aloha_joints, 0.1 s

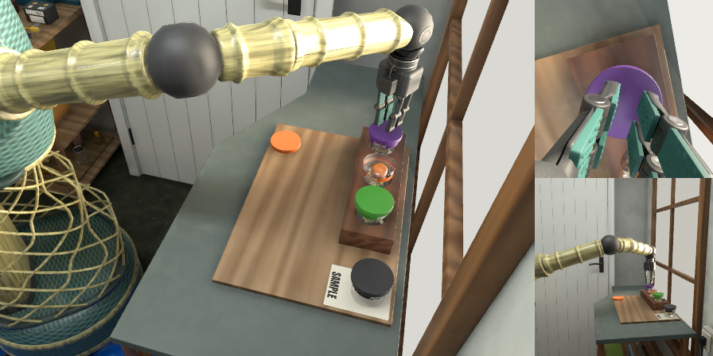R joints 116 42 48 61 119 79 -8, 922 -499 944, 1 0 -100, 31 -95 0, 20. Torso joints 534. Camera 301 -1176 1631, 29 64 -71, 91 -41 1
[2.029, 0.729, 0.837, 1.068, 2.072, 1.384, -0.144, 0.18, 0.534]

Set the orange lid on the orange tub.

[2.056, 0.742, 0.832, 1.111, 2.066, 1.387, -0.119, 0.54, 0.534]
